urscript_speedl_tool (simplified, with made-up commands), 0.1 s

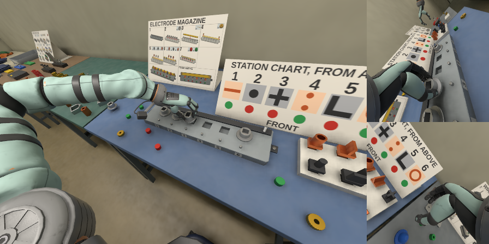R 479 251 109, 0 100 0, 29 0 96, 42, tips 13 12 104, 18 66 105, 3 66 106. L -35 330 332, 24 97 7, -97 24 -1, 23, tips 12 -21 104, 17 -56 105, 3 -57 105. Base. Head 30 32. Camera 386, -12 73 67, 99 16 0

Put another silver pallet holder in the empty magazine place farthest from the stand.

right: speedl(in_tool([0.000, 0.000, 0.000, 0.00, 0.00, 0.00]), a=5)
right: rq_move(124)
right: set_thumb([0.000, 0.000, 0.000])
right: set_index([0.000, 0.000, 0.000])
right: set_middle([0.000, 0.000, 0.000])
left: speedl(in_tool([-0.007, -0.016, 0.018, -0.34, 0.13, 0.00]), a=5)
left: rq_move(228)
left: set_thumb([0.000, 0.000, 0.000])
left: set_index([0.000, 0.000, 0.000])
left: set_middle([0.000, 0.000, 0.000])
set_base([0.000, 0.000, 0.00])
set_head([0.00, 0.00])
